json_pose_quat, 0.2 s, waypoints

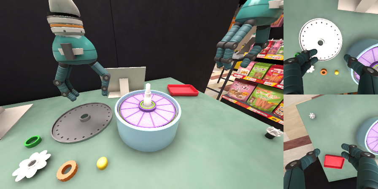R 420 -330 195, 0 0 -100, -1 100 0, 55, tips 0 -36 146, 12 35 147, -12 35 147. L 469 92 113, 1 0 -100, 0 -100 0, 68, tips 0 43 145, 12 -42 147, -12 -42 146. Base. Head -11 30. Camera 196 -17 251, 85 -16 -50, -19 -98 0
{"right": {"position": [0.420, -0.330, 0.195], "rotation": [0.002, -0.003, 1.000, 0.002], "gripper": 0.055, "thumb": [0.000, -0.036, 0.146], "index": [0.012, 0.035, 0.147], "middle": [-0.012, 0.035, 0.147]}, "left": {"position": [0.469, 0.092, 0.113], "rotation": [0.001, 1.000, 0.001, 0.003], "gripper": 0.068, "thumb": [0.000, 0.043, 0.145], "index": [0.012, -0.042, 0.147], "middle": [-0.012, -0.042, 0.146]}, "base": [0.000, 0.000, 0.000], "head": [-0.186, 0.525]}

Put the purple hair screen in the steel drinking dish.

{"right": {"position": [0.419, -0.330, 0.195], "thumb": [0.000, -0.037, 0.146], "index": [0.012, 0.036, 0.147]}, "left": {"position": [0.457, 0.053, 0.146], "rotation": [0.000, 1.000, 0.001, 0.002], "gripper": 0.069, "index": [0.012, -0.043, 0.147]}, "head": [-0.184, 0.524]}
